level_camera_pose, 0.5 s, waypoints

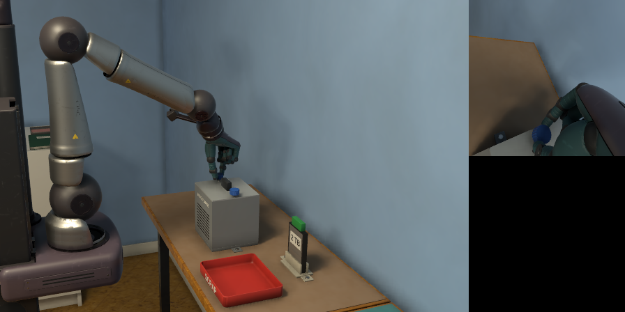R -37 489 1445, 1 100 -1, 47 1 88, 10, tips 15 31 123, 15 65 125, 7 45 62, -10 43 56, -22 42 51. Camera 1493, 0 29 96, 100 -1 0
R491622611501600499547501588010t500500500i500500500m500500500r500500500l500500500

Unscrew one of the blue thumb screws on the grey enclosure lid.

R491622611500600500438500579000t499509497i501488497
